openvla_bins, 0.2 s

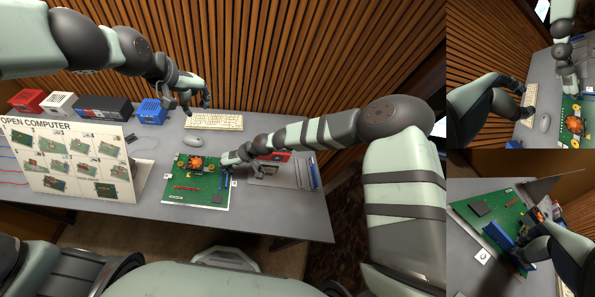R 17 86 673, -7 58 81, -99 -13 1, 0, tips 13 31 104, 20 44 106, 5 44 104, -9 36 47. L -70 -105 453, 1 54 84, -71 59 -38, 32, tips 13 -17 104, 20 -62 105, 5 -62 105, -8 -34 55. Base. Head 7 54. Camera 650, 0 -58 -81

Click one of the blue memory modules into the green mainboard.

128 128 128 128 129 127 0 126 107 139 131 140 134 128 138 134 128 128 128 128 128 128 128 128 128 102 128 128 128 128 128 128 128 128 128 128 128 128 128 128 128 128 128
